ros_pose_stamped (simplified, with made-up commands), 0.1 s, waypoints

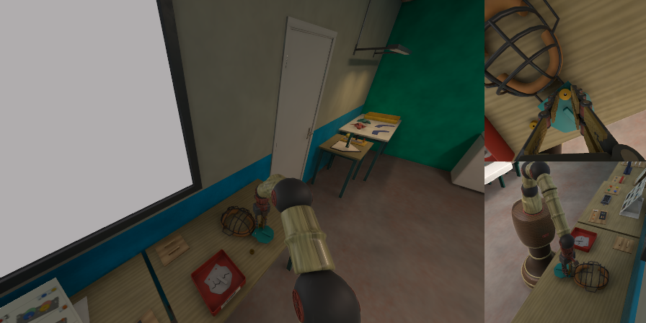R 686 -101 908, 0 0 -100, 10 -99 0, 26. Base. Camera 68 169 1770, 83 -21 -51, -24 -97 0
pose: {position: {x: 0.6860, y: -0.1005, z: 0.9079}, orientation: {x: 0.999, y: 0.053, z: 0.001, w: 0.000}}
gripper: {position: 0.0259}
base: {forward: 0.0000, left: 0.0000, turn_left: 0.000}

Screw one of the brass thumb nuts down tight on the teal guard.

pose: {position: {x: 0.6850, y: -0.1009, z: 0.9072}, orientation: {x: 0.999, y: 0.054, z: -0.002, w: -0.001}}
gripper: {position: 0.0369}
base: {forward: 0.0005, left: 0.0008, turn_left: 0.000}
